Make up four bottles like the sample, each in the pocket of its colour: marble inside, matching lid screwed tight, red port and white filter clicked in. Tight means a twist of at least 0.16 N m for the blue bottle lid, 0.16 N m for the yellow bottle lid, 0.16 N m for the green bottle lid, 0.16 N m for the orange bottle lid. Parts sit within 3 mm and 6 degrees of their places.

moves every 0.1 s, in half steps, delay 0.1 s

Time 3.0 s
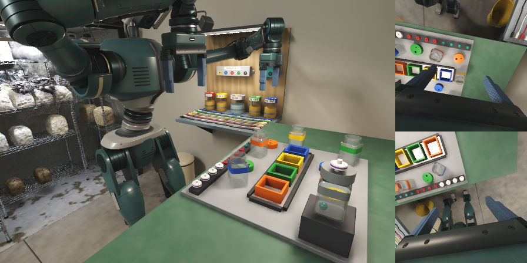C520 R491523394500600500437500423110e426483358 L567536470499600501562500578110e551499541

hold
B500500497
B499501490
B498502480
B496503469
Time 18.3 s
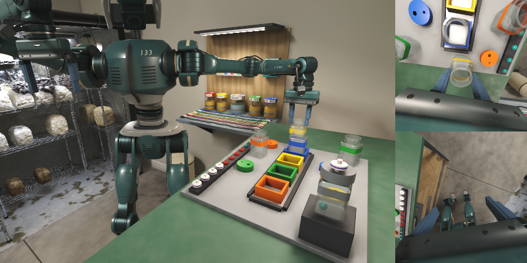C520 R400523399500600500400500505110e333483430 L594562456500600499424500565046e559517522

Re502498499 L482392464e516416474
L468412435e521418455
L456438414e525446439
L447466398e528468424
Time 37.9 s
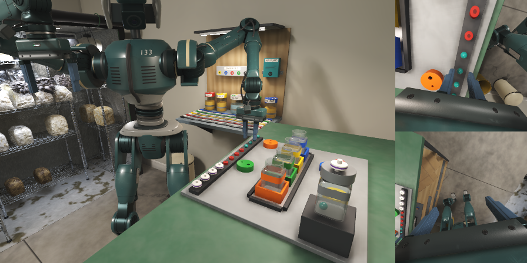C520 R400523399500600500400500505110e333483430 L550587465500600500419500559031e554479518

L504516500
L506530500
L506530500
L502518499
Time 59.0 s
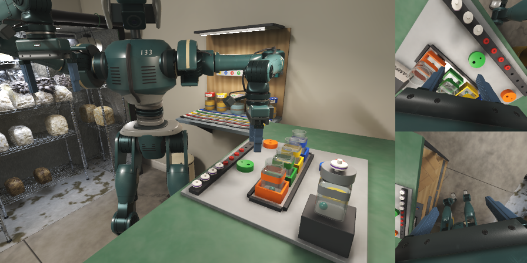C520 R400523399500600500400500505110e333483430 L539573411501600499526501597073e570507479

L483584560502600499500
L489572532501578502500
L496552512501554502500
L500528500500528500500
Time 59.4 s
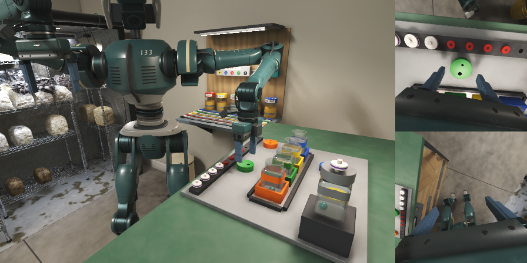C520 R400523399500600500400500505110e333483430 L536589419500600500577500564073e570505480

hold
hold
hold
L499516498
L501534497
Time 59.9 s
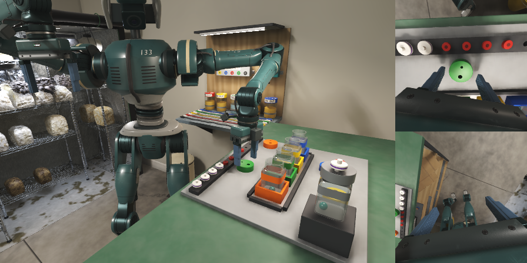C520 R400523399500600500400500505110e333483430 L536590419500600500577500563073e570506480

L501534497
L502520499
L500510500
L500504500500500500478
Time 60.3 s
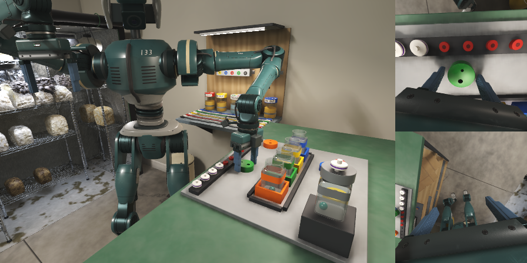C520 R400523399500600500400500505110e333483430 L537595419500600500577500563073e570509478

L500502500
hold
hold
hold
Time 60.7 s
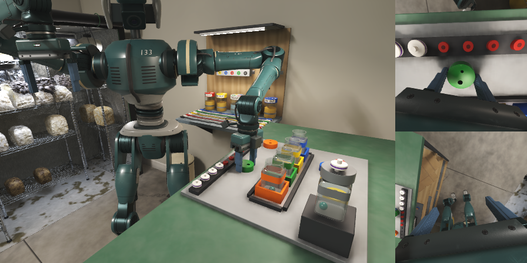C520 R400523399500600500400500505110e333483430 L537596419500600500577500563058e570509478

hold
L500498500500498500500
L500488500500480500500
L500476500500458500500
L500466500500432500500
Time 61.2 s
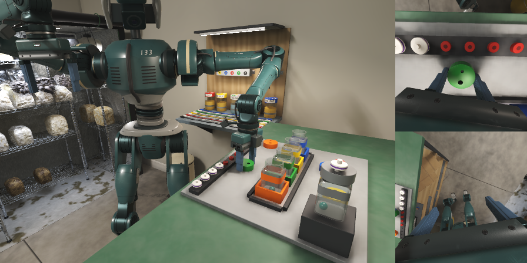C520 R400523399500600500400500505110e333483430 L537593419500600500567500574057e570508479

L500460500501414502500
L500454500501398502500
L498450501501386502500
L500448500500382500500
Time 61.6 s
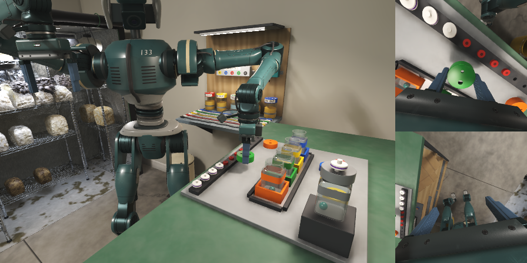C520 R400523399500600500400500505110e333483430 L537584419500600500503500600057e569504481

L500450500503380501500e501494514
L500450500501380502500
L500448500501380502500
L501450502502380499500
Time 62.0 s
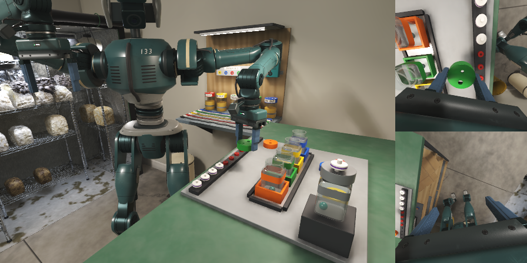C520 R401523399499600500400499505110e333483430 L537573419500600500427500568057e569502484

L502450499503380501500
L510456492501380502500
L521462483500380500500
L531474475500380500500
